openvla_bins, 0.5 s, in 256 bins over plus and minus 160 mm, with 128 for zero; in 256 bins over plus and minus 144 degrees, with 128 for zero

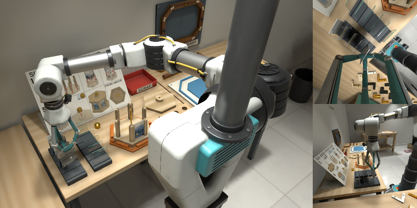R -327 160 1025, -2 78 63, 73 44 -52, 0, tips 0 -6 199, 4 3 199, -4 3 199. Camera 937, 3 -76 -64

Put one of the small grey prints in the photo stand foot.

157 38 109 128 93 99 23 128 128 128 128 128 128 128 128 128
